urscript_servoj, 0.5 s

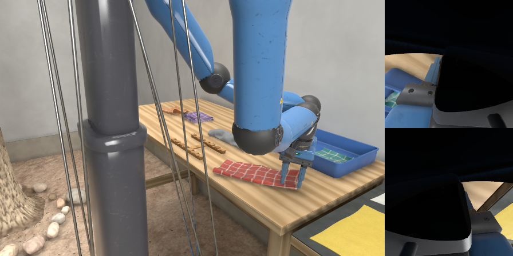R joints -18 0 90 3 -90 -14, 414 -90 31, -2 6 -100, 54 -84 -6, 41. L joints -32 26 54 -1 -84 -116, 497 -38 31, -4 5 -100, -53 84 6, 41. Torso joints 786. Base. Camera -291 -583 478, 52 79 -32, 84 -54 1
servoj([-0.3228, 0.0022, 1.5783, 0.0586, -1.5785, -0.2439]) # right
rq_move(145) # right
servoj([-0.5532, 0.4612, 0.9468, -0.0161, -1.4701, -2.0228]) # left
rq_move(145) # left
set_torso([0.786])
set_base([0.000, 0.000, 0.0000])

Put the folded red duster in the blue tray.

servoj([-0.3161, 0.0116, 1.5142, 0.0590, -1.5251, -0.2540]) # right
rq_move(148) # right
servoj([-0.5581, 0.5037, 0.8214, -0.0158, -1.3871, -2.0168]) # left
rq_move(153) # left
set_base([0.000, 0.000, 0.0003])
